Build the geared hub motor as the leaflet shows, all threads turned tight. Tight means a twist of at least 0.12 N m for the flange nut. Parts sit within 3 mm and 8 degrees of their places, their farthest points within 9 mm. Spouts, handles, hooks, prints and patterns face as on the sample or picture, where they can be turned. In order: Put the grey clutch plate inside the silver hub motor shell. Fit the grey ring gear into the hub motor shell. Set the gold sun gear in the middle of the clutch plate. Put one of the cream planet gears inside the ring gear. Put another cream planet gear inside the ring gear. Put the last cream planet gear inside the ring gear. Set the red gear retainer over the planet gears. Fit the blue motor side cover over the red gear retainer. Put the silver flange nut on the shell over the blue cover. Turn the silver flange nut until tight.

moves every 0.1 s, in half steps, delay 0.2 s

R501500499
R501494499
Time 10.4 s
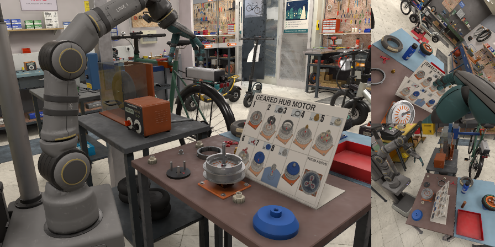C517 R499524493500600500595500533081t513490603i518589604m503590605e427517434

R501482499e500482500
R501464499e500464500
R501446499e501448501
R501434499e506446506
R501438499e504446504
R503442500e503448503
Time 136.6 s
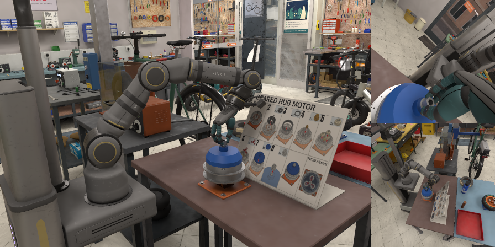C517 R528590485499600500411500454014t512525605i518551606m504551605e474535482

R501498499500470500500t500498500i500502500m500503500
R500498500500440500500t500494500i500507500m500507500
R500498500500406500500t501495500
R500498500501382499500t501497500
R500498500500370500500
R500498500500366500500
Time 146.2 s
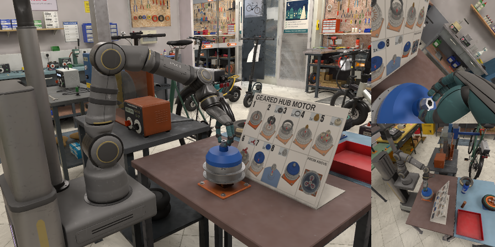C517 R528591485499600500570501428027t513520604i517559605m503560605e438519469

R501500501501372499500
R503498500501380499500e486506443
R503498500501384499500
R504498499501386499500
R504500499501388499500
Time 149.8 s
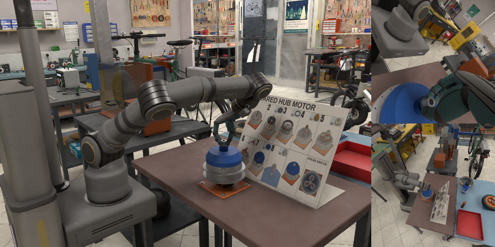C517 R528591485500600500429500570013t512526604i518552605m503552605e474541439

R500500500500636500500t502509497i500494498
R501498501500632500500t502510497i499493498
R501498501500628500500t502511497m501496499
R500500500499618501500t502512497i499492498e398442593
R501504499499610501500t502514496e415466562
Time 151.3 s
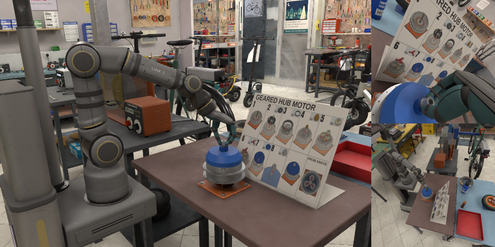C517 R527591485499600501597502475009t512528604i518551605m503548604e433519465

R504498499497636500500t505525489i498483493m500494498
R504498499497636500500
R504498499497636500500m501495498
R503498497497636500500t506523491i498485494m501496499
R503498497497636500500t506521492m501497499
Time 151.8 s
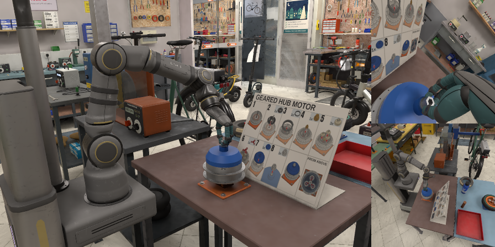C517 R527591485500600501524501403008t511528604i519550605m503547604e451522476

R503498497499634501500t505520492i498487495
R503498497499634501500t505518493i498488495m500498499
R503498497499626501500t504517494
R503498497499608501500i499488496
R503498497499578501500t504519493
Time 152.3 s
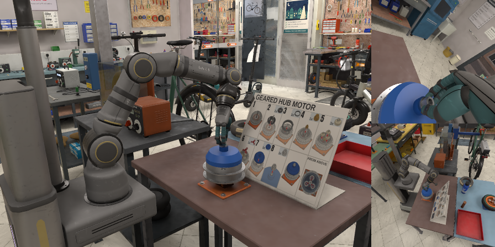C517 R527591485500600501440501420009t513527604i518550605m503547604e470531483

R503498497499544501500t504520492i499487495
hold
R501498496499506499500
Rt504521492i500485494m500497499
Rt504522491i500484494
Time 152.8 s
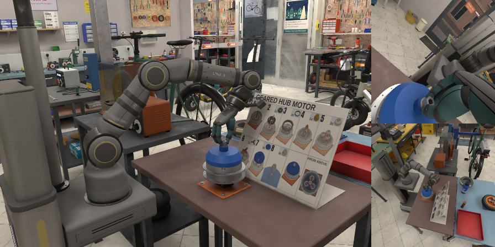C517 R528591485499600500412499453009t513528604i517551605m503547604e475535483

hold
R501496496500498500500t502514495i500490496m501498499
Rt500502500i500498500m501500500
Rt500499500i500501500m500501500
Rt500499500i499502500m500502500
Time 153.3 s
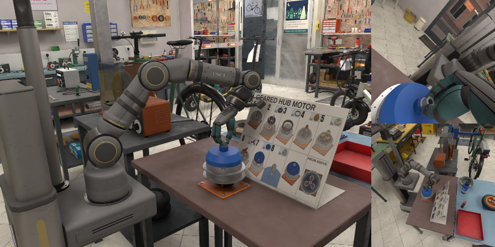C517 R528591485499600500411500454009t513527604i517551605m503547604e474535482

R503498497500490500500t500499500i499502500m500503500
R503498497500470500500t500498500i500503500m500503500
R501496499500442500500t500493500i500507500m500510501
R500496497499410499500i501508500m500512502
R500496497500384500500t500496500i501507500m500513502
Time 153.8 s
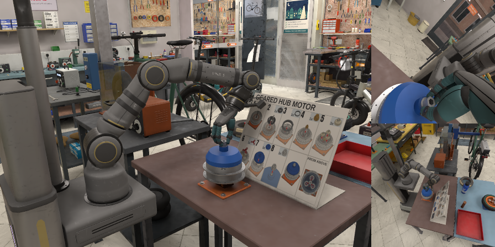C517 R528592485499600501418500443017t513523604i517555605m503550603e473534483

R500496500500370500500i501501500m500507501
R500494500500364500500m500501500
R500496500500364500500i500498500m500498500
R500496500501364499500m500497500
R501498501500366500500
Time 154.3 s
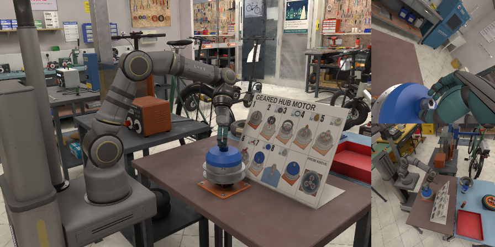C517 R528591485499600501494500400028t513519604i518560605m503561605e458524480

R500498500501366499500
R500500500500366500500
R500500500501366499500
R500500500500366500500
R501500501501368499500
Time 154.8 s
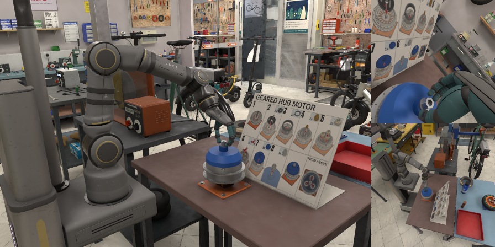C517 R527591485499600500580501440027t513519604i518559605m503559605e437519468

R503498500501376499500
R503498500501384499500
R504498499501390499500e514506443
R503500500501388499500
R503500500501390499500
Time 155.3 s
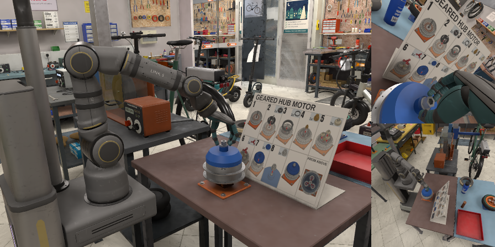C517 R527591485499600500597501524027t513519604i518559605m503559605e431519458

R503502500501398499500
R503500500501406499500
R503496500500406497500e565514475
R501496499500394497500
R501500499500382500500
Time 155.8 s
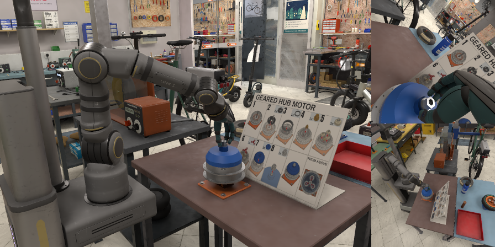C517 R528591485500600501556500583027t513519604i518559605m503559605e442521452

R501506499499372501500
R503508500499368501500
R503506500499368501500e624580478
R500504500500368500500
R500502500500366500500
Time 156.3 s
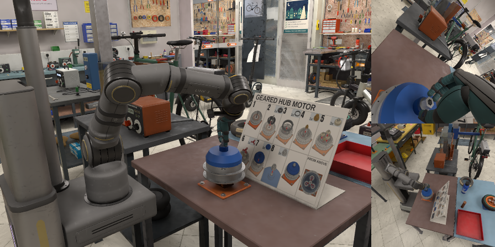C517 R528591485500600501468499595027t513519604i518559605m503559605e465535437

R500500500500372500500
R501498501499392501500
R500498503499420501500e544524544
R500498503499454501500
R499498501500478500500
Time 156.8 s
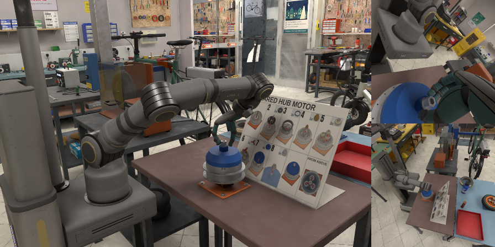C517 R528591485499600501406499535027t513519604i518559605m503559605e483547444

hold
hold
hold
R500500500499482499500t500504500i500496500m500496500
R500502500500466500500t500509500i500491500m500491500e504492530
R501502501500466500500t500504500i500498500m500499500
